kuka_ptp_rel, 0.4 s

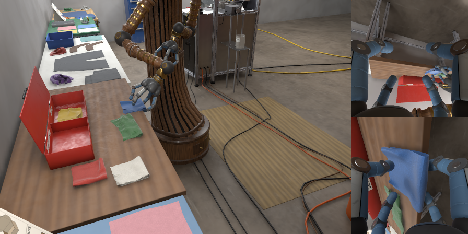R joints -52 -46 57 105 0 -103 -13, 193 -722 869, -42 -57 -71, 87 -2 -50, 95, tips 0 -56 179, 57 0 179, 1 58 179, -57 0 179. L joints -32 -20 -45 126 5 -80 -76, 56 -262 959, -13 -58 -81, 81 41 -42, 99, tips 0 60 179, 59 0 179, 0 -59 179, -60 0 179. Torso joints 532. Base. Camera 1195 -1753 1599, -50 70 -51, 83 56 -3

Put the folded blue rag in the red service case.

R: PTP_REL {A1 0.01, A2 -0.08, A3 0.20, A4 0.40, A5 0.25, A6 -0.24, A7 -0.25}
R: GRIP(81.3)
R: SET_thumb({thumb_x 0.0, thumb_y 5.1, thumb_z -1.1})
R: SET_index({index_x -6.3, index_y 0.1, index_z -1.0})
R: SET_middle({middle_x -0.1, middle_y -5.8, middle_z -1.7})
R: SET_ring({ring_x 5.7, ring_y 0.0, ring_z -1.1})
L: GRIP(99.6)
